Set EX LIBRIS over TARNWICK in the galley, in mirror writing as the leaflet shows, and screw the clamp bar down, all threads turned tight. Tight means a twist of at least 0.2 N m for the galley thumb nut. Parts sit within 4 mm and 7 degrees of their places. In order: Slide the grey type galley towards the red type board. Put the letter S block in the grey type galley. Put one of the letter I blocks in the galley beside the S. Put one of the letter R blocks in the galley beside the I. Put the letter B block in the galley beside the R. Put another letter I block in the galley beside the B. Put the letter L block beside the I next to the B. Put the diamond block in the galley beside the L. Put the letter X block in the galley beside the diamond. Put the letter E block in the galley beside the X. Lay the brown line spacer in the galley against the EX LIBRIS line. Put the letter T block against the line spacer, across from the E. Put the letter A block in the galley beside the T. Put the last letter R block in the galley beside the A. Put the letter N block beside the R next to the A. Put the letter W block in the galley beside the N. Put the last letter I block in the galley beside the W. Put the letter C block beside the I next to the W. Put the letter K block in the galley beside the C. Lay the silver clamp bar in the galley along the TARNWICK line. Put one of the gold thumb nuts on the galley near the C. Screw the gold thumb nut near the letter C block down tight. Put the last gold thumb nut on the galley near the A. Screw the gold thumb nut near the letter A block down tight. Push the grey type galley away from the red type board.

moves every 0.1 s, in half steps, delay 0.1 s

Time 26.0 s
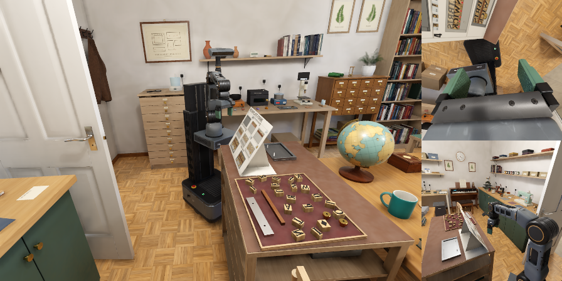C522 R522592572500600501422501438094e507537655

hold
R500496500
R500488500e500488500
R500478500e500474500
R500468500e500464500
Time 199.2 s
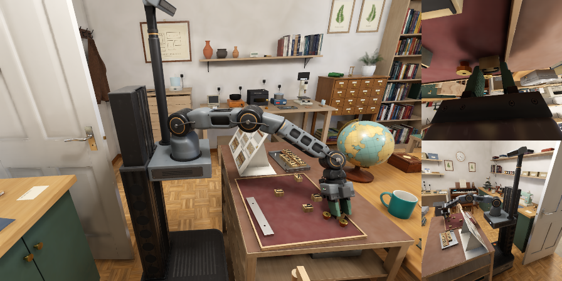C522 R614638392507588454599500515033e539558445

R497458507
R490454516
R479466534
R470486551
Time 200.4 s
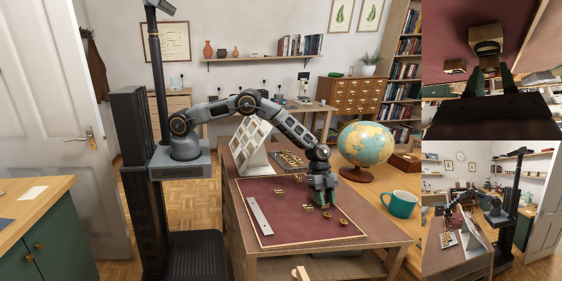C522 R606637405507588454599500515033e537544450

R500504500500500500506
hold
hold
hold
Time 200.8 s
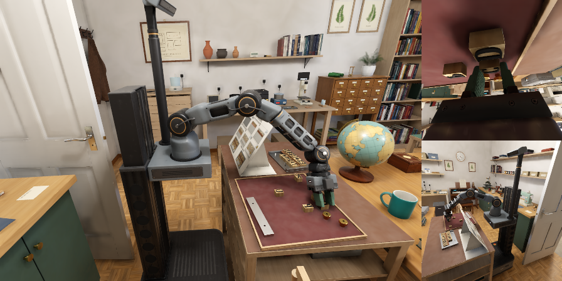C522 R606638405507588453599500515033e537544450

hold
hold
hold
R500484500
R500470500502500500500
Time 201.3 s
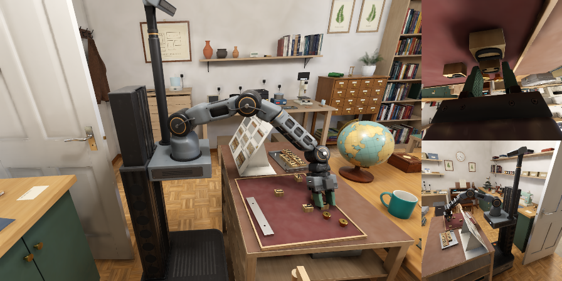C522 R606638405507588453599500515039e537544450

R499466504511500502500
R497474507523498504500
R498486512542498507500
R497498519556498509500
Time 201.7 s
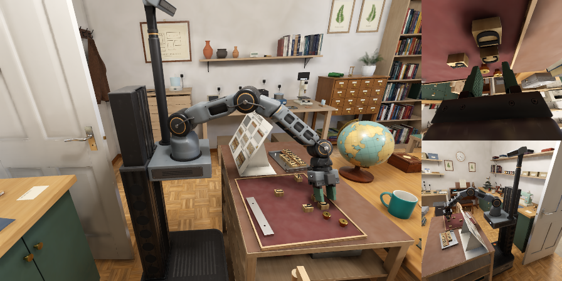C522 R606631406506592461599500516039e535540449

R497502519552498508500
R498502514539498506500
R500506510521498503500
R500508502
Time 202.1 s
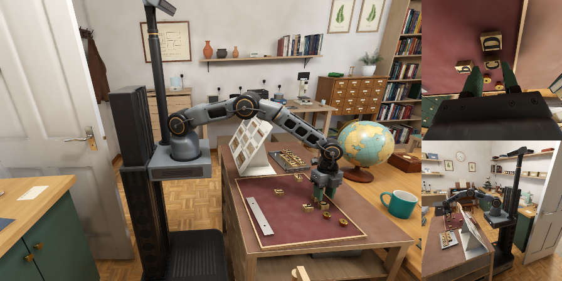C522 R605631410500600497599500517039e535546443

R500504500502500500500
hold
hold
hold
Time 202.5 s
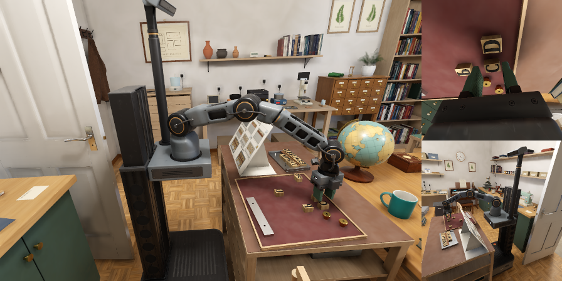C522 R605632410500600500598500518039e535547442

R500510502500502500500
R501522504500506500500
R501526504
R500524500
